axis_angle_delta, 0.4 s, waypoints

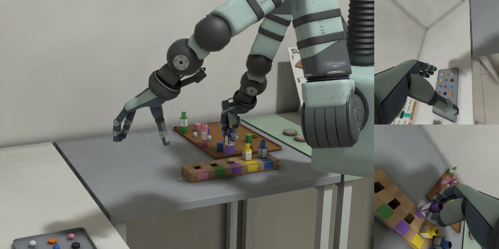R 421 -238 903, 0 0 -100, 74 -67 0, 15, tips 12 25 104, 19 53 105, 5 53 105, -9 35 47. L 433 290 1053, 0 0 -100, -100 0 0, 81, tips 13 10 103, 18 -89 104, 3 -89 105, -11 -90 102. Base. Camera -109 1373 1444, 36 -89 -29, -92 -38 0

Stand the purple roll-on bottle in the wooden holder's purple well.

right position: -0.9 1.8 -1.1; rotation: 0.43 0.13 -0.89 1.0; gripper: 0.1; thumb: 0.1 1.2 -0.3; index: -0.1 -0.6 -0.2; middle: 0.0 -0.6 -0.3; ring: 0.0 0.1 0.0
left position: 0.0 -0.1 0.0; rotation: 0.67 -0.72 -0.17 0.1
base: 0.0 0.0 0.0
